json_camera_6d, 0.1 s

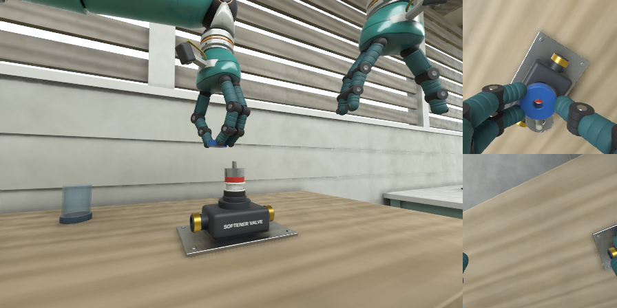R 253 -78 289, 0 100 -5, -100 0 -4, 126, tips 0 -75 146, 12 74 147, -12 74 147. L -25 -28 319, 0 100 -7, -77 4 64, 24, tips 0 21 144, 12 -20 146, -12 -21 146. Base. Camera 981, 0 -100 5
{"right": {"position": [0.253, -0.078, 0.289], "rotation": [0.038, -0.048, -0.998, -0.999, -0.005, -0.038], "gripper": 0.126, "thumb": [0.000, -0.075, 0.146], "index": [0.012, 0.074, 0.147], "middle": [-0.012, 0.074, 0.147]}, "left": {"position": [-0.025, -0.028, 0.319], "rotation": [-0.639, -0.052, -0.768, -0.770, 0.043, 0.637], "gripper": 0.024, "thumb": [0.000, 0.021, 0.144], "index": [0.012, -0.020, 0.146], "middle": [-0.012, -0.021, 0.146]}, "base": [0.000, 0.000, 0.000]}

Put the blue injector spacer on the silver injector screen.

{"right": {"position": [0.253, -0.078, 0.290], "rotation": [0.038, -0.048, -0.998, -0.999, -0.006, -0.038], "gripper": 0.126, "thumb": [0.000, -0.075, 0.146], "index": [0.012, 0.074, 0.147], "middle": [-0.012, 0.074, 0.147]}, "left": {"position": [0.004, -0.030, 0.357], "rotation": [-0.638, -0.045, -0.769, -0.770, 0.038, 0.637], "gripper": 0.009, "thumb": [0.000, 0.009, 0.140], "index": [0.012, -0.012, 0.144], "middle": [-0.012, -0.010, 0.143]}, "base": [0.000, 0.000, 0.000]}
